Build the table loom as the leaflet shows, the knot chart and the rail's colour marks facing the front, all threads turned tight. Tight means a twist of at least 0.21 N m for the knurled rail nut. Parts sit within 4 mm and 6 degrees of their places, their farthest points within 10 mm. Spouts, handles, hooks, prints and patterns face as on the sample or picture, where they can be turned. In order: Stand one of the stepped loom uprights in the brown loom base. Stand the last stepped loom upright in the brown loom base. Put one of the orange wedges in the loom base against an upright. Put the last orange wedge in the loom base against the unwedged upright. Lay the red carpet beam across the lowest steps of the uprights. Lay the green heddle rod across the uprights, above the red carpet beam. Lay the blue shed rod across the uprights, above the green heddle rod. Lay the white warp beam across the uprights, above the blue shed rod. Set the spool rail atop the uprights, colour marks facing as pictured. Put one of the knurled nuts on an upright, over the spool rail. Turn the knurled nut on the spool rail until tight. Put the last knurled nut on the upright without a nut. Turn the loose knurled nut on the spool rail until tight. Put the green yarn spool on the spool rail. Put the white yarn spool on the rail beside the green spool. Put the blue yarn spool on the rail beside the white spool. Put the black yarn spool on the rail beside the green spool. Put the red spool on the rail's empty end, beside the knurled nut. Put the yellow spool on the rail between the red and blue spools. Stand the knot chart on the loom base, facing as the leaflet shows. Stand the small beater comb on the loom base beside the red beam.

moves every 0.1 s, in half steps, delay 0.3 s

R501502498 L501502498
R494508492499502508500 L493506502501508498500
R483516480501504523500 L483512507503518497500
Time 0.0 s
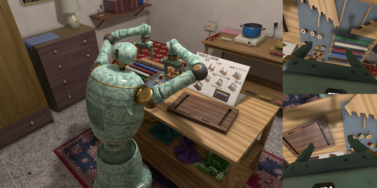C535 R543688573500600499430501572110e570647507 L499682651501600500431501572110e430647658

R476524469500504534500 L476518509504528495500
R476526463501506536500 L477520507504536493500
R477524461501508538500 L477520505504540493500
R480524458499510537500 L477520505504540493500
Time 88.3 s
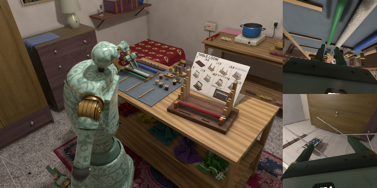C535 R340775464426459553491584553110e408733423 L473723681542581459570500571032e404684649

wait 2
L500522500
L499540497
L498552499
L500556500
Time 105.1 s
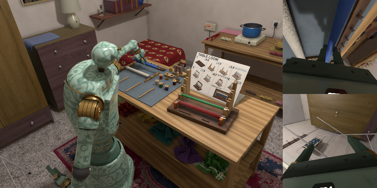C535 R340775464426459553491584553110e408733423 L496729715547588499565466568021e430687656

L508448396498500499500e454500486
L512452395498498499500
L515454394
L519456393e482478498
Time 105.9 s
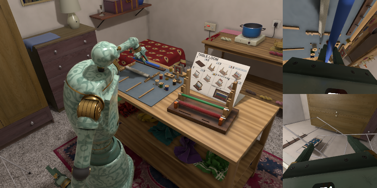C535 R340775464426459553491584553110e408733423 L499707675547588501563465569021e410685651

L536464394e540460521
L539466395e553458523
L541468396498500499500e568458524
L545470397e583460522
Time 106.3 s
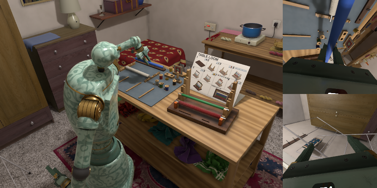C535 R340775464426459553491584553110e408733423 L505699654548588502562465570021e411680653

L548472400498498499500e599462519
L550474401
L554474402
L556478402500500500500
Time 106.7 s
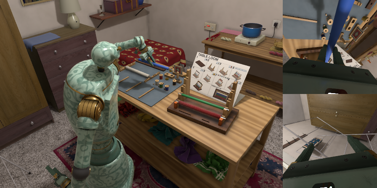C535 R340775464426459553491584553110e408733423 L514691632547588502562465571021e424672658

L560480404500498500500
L563482407
L567482408
L571486409500498500500
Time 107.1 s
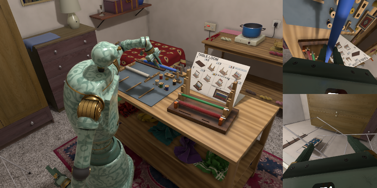C535 R340775464426459553491584553110e408733423 L525686612547588502561465571021e448665659

L572490412e610468438
L575494415
L578494418
L582500421499498497500
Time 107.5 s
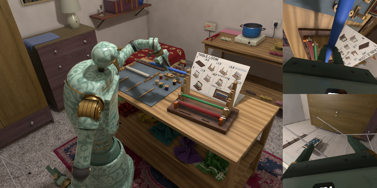C535 R340775464426459553491584553110e408733423 L540682593546589503560466572021e476661650

L585504424
L586508427501498498500
L587512429
L588518435
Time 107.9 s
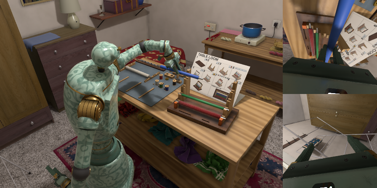C535 R340775464426459553491584553110e408733423 L557681575546589503559466573021e495657635

L585522443499498496500
L578528451
L571532460
L562536469
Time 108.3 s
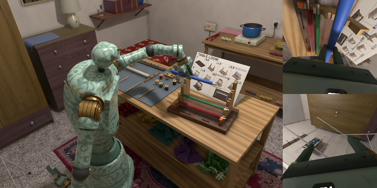C535 R340775464426459553491584553110e408733423 L575684561546589504559466573021e508657617

L553540477
L540544485
L530544491501498498500
L518538497
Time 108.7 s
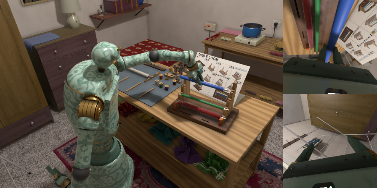C535 R340775464426459553491584553110e408733423 L589691552547588504558466574021e515662601

L508528501501500498500
L501516503
hold
hold
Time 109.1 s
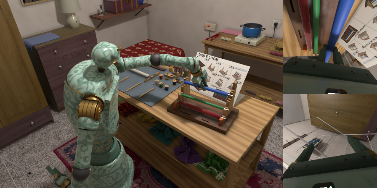C535 R340775464426459553491584553110e408733423 L594699550547588505557466575021e516666595

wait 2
L500514500
L500526500
L500530500502498501500
L500524500
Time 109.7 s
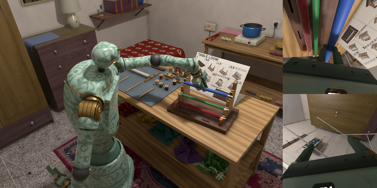C535 R340775464426459553491584553110e408733423 L595700550547588505557465574021e516667595

L500520500500500500500
L498520499
L497518501
L499516502
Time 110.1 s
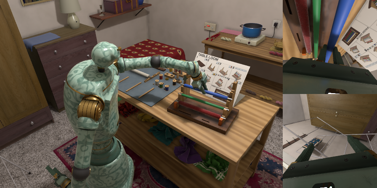C535 R340775464426459553491584553110e408733423 L595706550547588506557465574021e516670595

L500510500
hold
hold
L500504500499500502513
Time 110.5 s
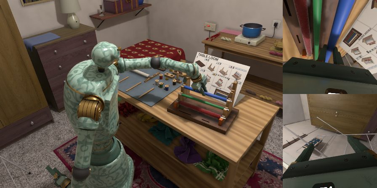C535 R340775464426459553491584553110e408733423 L595709550547588505557465574021e516672595

hold
hold
hold
hold
hold
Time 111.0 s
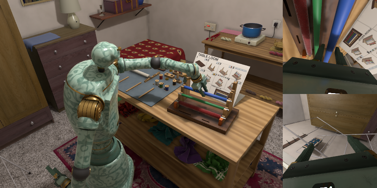C535 R340775464426459553491584553110e408733423 L595709550546588505558465574034e516672595

L495482494
L489460488
L486450485
L484456491
L476464503
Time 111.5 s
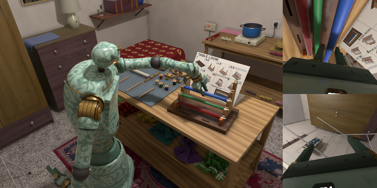C535 R340775464426459553491584553110e408733423 L594707549547588505557466574034e516671595

L461470517
L444474533497500501500
L429476547497500503500
L418480560496502505500
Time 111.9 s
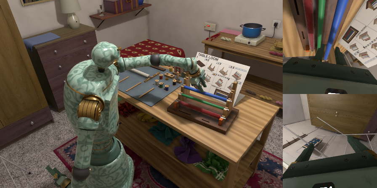C535 R340775464426459553491584553110e408733423 L590698548547588505557465574034e516666595

L414484567496502505500
L414488573494502505500
L413492575494502506500
L415496578496502507500
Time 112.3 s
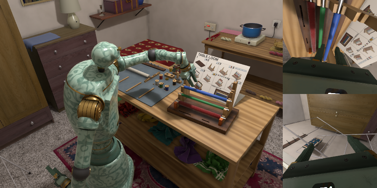C535 R340775464426459553491584553110e408733423 L575692558546589503559468574034e511664611

L416498578496502507510
L420500580
L422502582496500505500
L423504583494502505500
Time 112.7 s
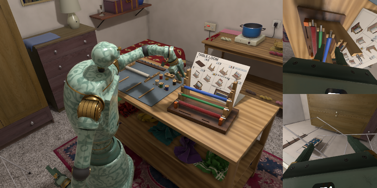C535 R340775464426459553491584553110e408733423 L557690573544590499560472575034e500663631

L423508585494502506500
L424510587496502507500
L427512586496502505500
L429514587496502505500
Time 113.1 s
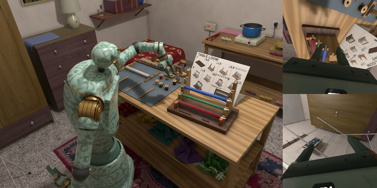C535 R340775464426459553491584553110e408733423 L541690590542591495562476575044e482664647

L430514589494502505500
L431516592494502505500
L434518590496502505500
L438520591496500505500e396514497
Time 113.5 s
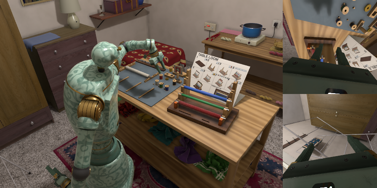C535 R340775464426459553491584553110e408733423 L526692608538592492564480574044e457665657

L439522592496500505500
L439524592496502505500
L441526593496502505500
L443528593497502503500e435518481
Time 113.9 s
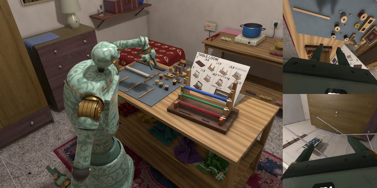C535 R340775464426459553491584553110e408733423 L512695627536593488565485574044e431666659

L445528594497502503500e451520482
L446530596497502503500e463514484
L449532595496500505500e473510487
Re499490489 L451534594498500506500e482508492
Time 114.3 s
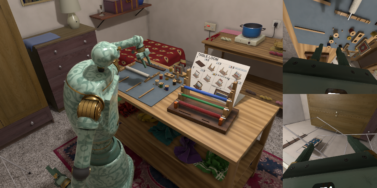C535 R340775464426459553491584553110e408733423 L500700646533593484567489574044e414670655

L451536596498502506500e494506498
L453540596497502503500e502508501
L457544596497502503500e510508503
L462546595498502506500e524504510
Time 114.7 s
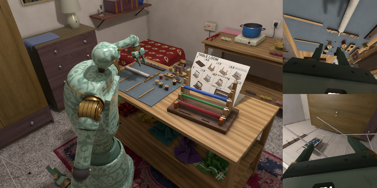C535 R340775464426459553491584553110e409733422 L489707666530593481568493573044e408674652

L465546592e533502515
L470546581499500504500e536506513
L479544567
L487538546501500503500
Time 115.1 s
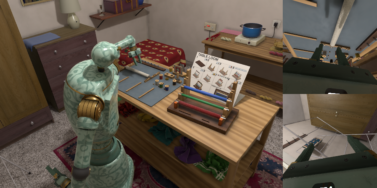C535 R340775464426459553491584553110e408733423 L480716685527593477570498572044e409676653

L493530527
L498516512
hold
L502502501
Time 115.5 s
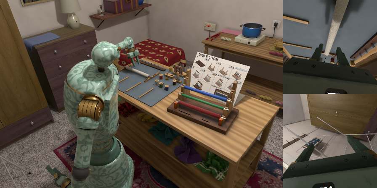C535 R340775464426459553491584553110e408733423 L476724697526593475570500572044e416678655

hold
hold
hold
L500520500
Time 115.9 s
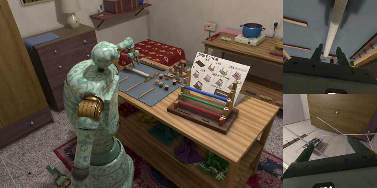C535 R340775464426459553491584553110e408733423 L476725698526594476570499572044e417679655

L500540500
L500554500
L500556500
L500554500
L500548500e505520497
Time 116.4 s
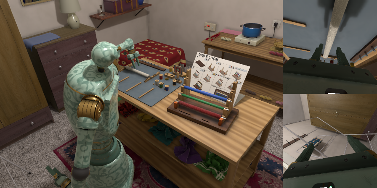C535 R340775464426459553491584553110e408733423 L476729698525594476570499572044e417680655

L500536500
L500526500
L500514500
L499506502
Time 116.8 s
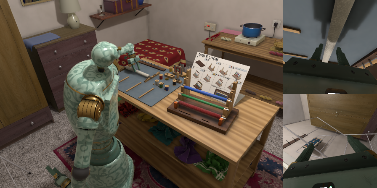C535 R340775464426459553491584553110e408733423 L476739698525594476570500572044e418684654

L499504502
L500504500500500500460
L500502500500500500460
L500502500500500500461
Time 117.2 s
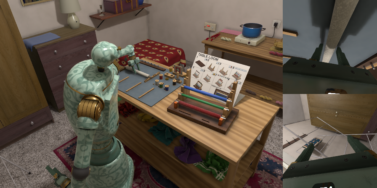C535 R340775464426459553491584553110e408733423 L476743698526594476570499572044e419686654

hold
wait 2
L500482500
L500460500
L500442500
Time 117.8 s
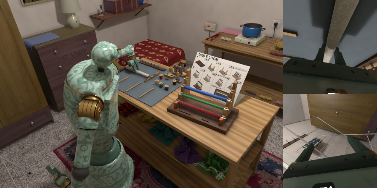C535 R340775464426459553491584553110e408733423 L476743698526594476570499572029e419686654

L501432498
L501416496
L501404492e494460505
L498408487
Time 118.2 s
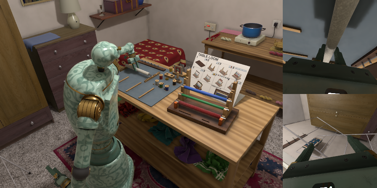C535 R340775464426459553491584553110e408733423 L476736698526594476570499572029e417683655

L497422482
L496446480
L496466480
L498486487
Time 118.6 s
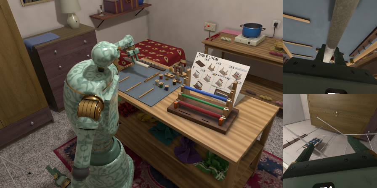C535 R340775464426459553491584553110e408733423 L476717697526594477570499572029e415675655

hold
hold
hold
B500500499
